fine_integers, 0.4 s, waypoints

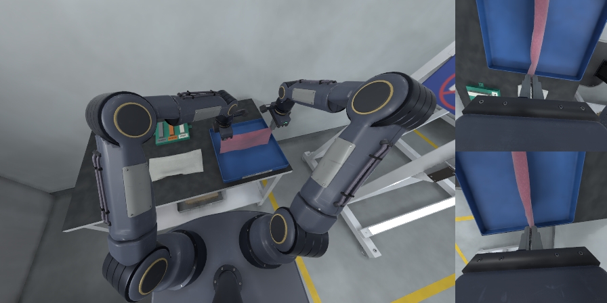R 523 -321 917, 14 2 -99, 98 11 15, 2. L 495 -70 918, 15 2 -99, -98 -10 -15, 2. Base. Camera 44 -13 1473, 55 -9 -83, -17 -99 0
52322,-32098,91685,20314,22613,1652,239,49509,-7012,91783,-22421,20307,-1428,244,0,0,0

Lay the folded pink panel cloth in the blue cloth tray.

61691,-31266,81415,20236,22462,1846,0,59157,-6184,81446,-22426,20176,-1653,0,-6,4,-5
